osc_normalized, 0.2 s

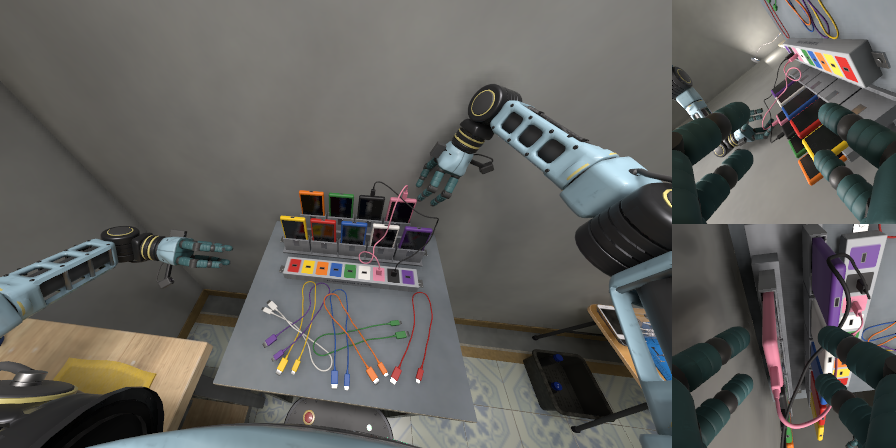R 613 -170 238, -5 29 -95, -99 7 8, 43, tips 19 -29 131, 19 30 131, -19 30 131, -19 -30 131. L 406 332 151, 11 -97 -21, 58 23 -78, 43, tips 19 30 131, 19 -29 131, -19 -30 131, -19 30 131. Base. Camera 132 11 620, 66 8 -75, 13 -99 0

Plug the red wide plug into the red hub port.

[-0.226, -0.014, -0.056, 0.007, 0.267, -0.284, 0.23, 0.000, 0.000, 0.000, 0.000, 0.000, 0.000, 0.000, 0.000, 0.000, 0.000, -0.007, 0.000, 0.000, 0.000, 0.000, 0.000, 0.000, 0.000, 0.23, 0.000, 0.000, 0.000, 0.000, 0.000, 0.000, 0.000, 0.000, 0.000, 0.000, 0.000, 0.000, 0.000, 0.000, 0.000]
